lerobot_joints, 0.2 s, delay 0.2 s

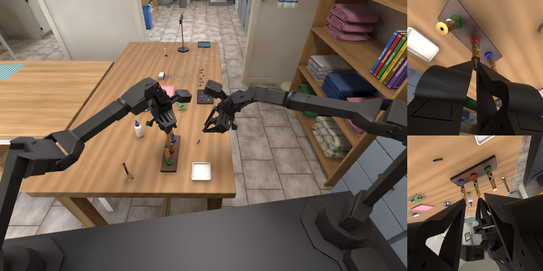R joints 41 3 100 32 41 -44, 380 -93 179, 22 65 -72, -93 35 4, 30. L joints 49 40 42 0 90 -18, 429 40 130, 9 -11 -99, 92 39 4, 4. Camera -127 -12 649, 70 -10 -71, -14 -99 0
{"right_j1.pos": 41.4, "right_j2.pos": 3.2, "right_j3.pos": 100.3, "right_j4.pos": 31.5, "right_j5.pos": 41.5, "right_j6.pos": -44.3, "right_grip.pos": 46, "left_j1.pos": 49.2, "left_j2.pos": 40.4, "left_j3.pos": 41.6, "left_j4.pos": 0.2, "left_j5.pos": 89.7, "left_j6.pos": -17.7, "left_grip.pos": 6}

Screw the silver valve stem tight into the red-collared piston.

{"right_j1.pos": 41.4, "right_j2.pos": 3.2, "right_j3.pos": 100.3, "right_j4.pos": 31.5, "right_j5.pos": 41.5, "right_j6.pos": -44.3, "right_grip.pos": 46, "left_j1.pos": 49.2, "left_j2.pos": 40.4, "left_j3.pos": 41.6, "left_j4.pos": 0.8, "left_j5.pos": 90.1, "left_j6.pos": -65.0, "left_grip.pos": 0}
